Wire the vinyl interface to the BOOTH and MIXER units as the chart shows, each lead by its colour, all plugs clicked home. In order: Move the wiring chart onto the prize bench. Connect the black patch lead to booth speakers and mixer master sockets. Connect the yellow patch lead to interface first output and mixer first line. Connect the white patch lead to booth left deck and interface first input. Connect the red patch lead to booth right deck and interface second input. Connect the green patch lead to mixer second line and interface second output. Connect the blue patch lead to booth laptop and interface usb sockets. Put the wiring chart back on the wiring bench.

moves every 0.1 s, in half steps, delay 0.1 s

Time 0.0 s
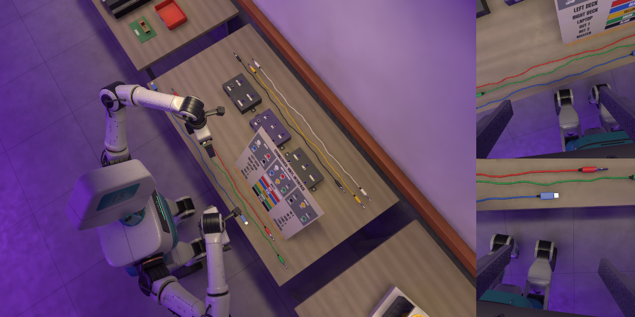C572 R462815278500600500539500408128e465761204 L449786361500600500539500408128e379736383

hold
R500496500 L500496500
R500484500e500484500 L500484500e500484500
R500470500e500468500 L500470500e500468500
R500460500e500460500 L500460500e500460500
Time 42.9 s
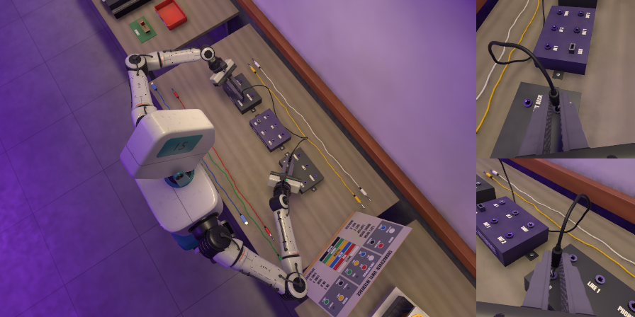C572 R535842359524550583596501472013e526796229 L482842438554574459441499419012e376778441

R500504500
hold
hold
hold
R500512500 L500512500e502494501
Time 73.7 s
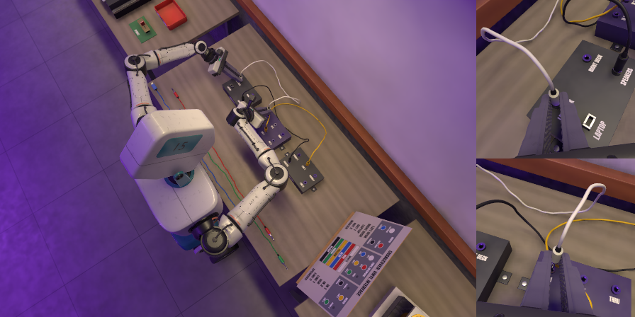C572 R512839417551573546569498427013e514781321 L479849466566573481472500404012e374779440

hold
R499504502501498498500
R499508502502498497500
R500512500
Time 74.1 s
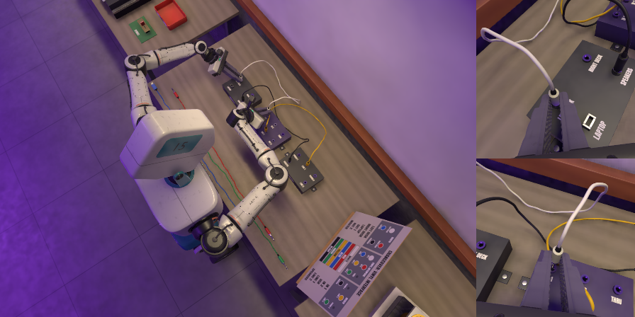C572 R511840417551572547569498428013e514781321 L479849466566573481472500404012e374779440

R500512500
R500512500
R500512500e499498502
R500510500
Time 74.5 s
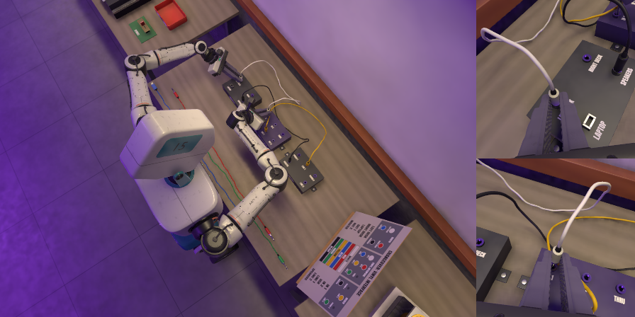C572 R511843417552572547569497428013e514783321 L479849466566573481472500404012e374779440

R500508500
R500506500
hold
hold
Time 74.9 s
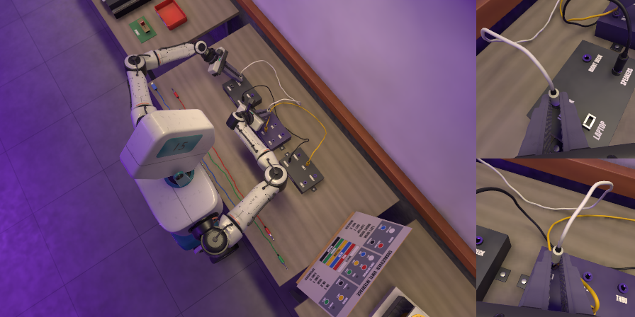C572 R511844417552571547569498428013e514783321 L479849466566573481472500404012e374779440

R500512500
R500524500499500502500
R500530500
R500534500
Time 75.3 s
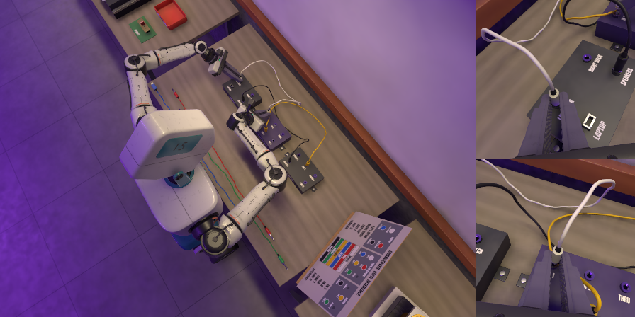C572 R511846417552571547569498428013e514784321 L479849466566573481472500404012e374779440

R500536500
R500542500
R500536500
R500540500
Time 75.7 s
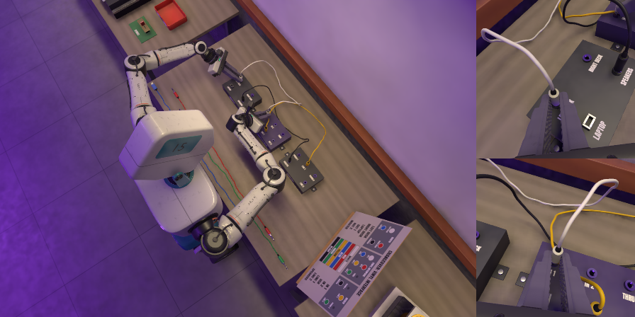C572 R511849417553570548569497428013e513786321 L479849466566573482472501404012e374779440

R500542500495500506500
R500538500
R501522498
R501510498
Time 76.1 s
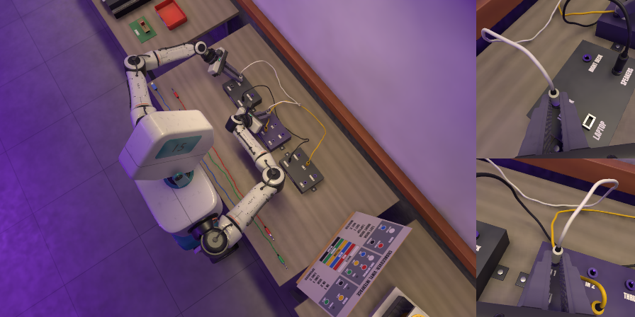C572 R511849417554569548569497427013e512787322 L479849466566573482472501404012e374779440

R500508500
hold
hold
R500506500500500503515 L498504499499500502515
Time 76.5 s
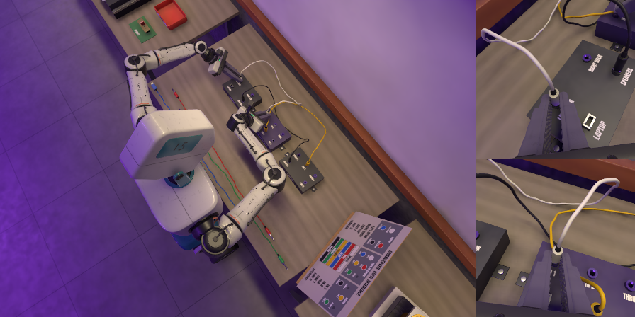C572 R511849417552571547569497428013e513787321 L479849466566573481472501404012e374779440

R500502500 L498502499
hold
hold
hold
